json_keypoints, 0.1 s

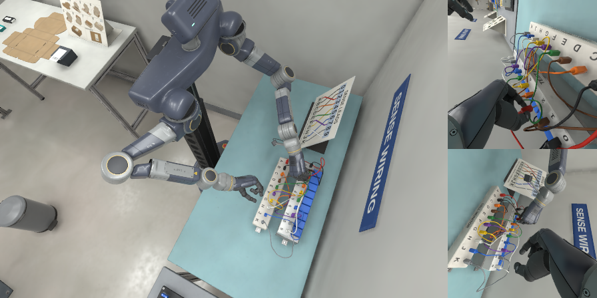R 421 -327 245, 68 -29 -67, 38 92 -1, 9, tips 15 30 124, 15 65 125, 6 43 74, -10 40 66, -21 39 60. L 578 -131 146, 72 6 -69, -4 100 5, 2, tips 17 -34 124, 16 -57 125, 7 -45 62, -10 -43 56, -22 -42 51. Base. Camera 514 -567 1222, -28 35 -89, 90 43 -12
{"right": {"points": [339.2, -292.5, 324.9, 415.6, -341.0, 244.7, 426.8, -313.9, 244.3], "thumb": [15.2, 29.5, 124.0], "index": [15.2, 64.6, 125.4], "middle": [5.9, 43.3, 74.3], "ring": [-10.1, 39.7, 66.4], "little": [-21.5, 39.0, 59.5]}, "left": {"points": [491.4, -138.7, 229.0, 577.1, -120.1, 146.4, 578.0, -142.2, 145.3], "thumb": [16.7, -33.8, 123.7], "index": [16.2, -57.1, 125.4], "middle": [6.6, -44.7, 62.4], "ring": [-10.1, -43.3, 55.6], "little": [-21.8, -41.6, 50.9]}, "base": [0.0, 0.0, 0.000]}

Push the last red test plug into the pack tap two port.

{"right": {"points": [339.0, -292.2, 324.9, 415.4, -340.9, 244.9, 426.7, -313.6, 244.4], "thumb": [15.4, 29.5, 123.9], "index": [14.9, 65.1, 125.7], "middle": [5.7, 43.3, 74.5], "ring": [-10.1, 39.8, 66.6], "little": [-21.0, 39.0, 60.1]}, "left": {"points": [475.7, -133.8, 212.0, 573.8, -121.2, 143.2, 573.9, -141.1, 142.7], "thumb": [17.4, -42.6, 121.6], "index": [17.2, -48.0, 122.3], "middle": [6.6, -44.4, 63.1], "ring": [-10.2, -43.6, 55.4], "little": [-21.4, -41.6, 50.9]}, "base": [0.0, 0.1, 0.001]}
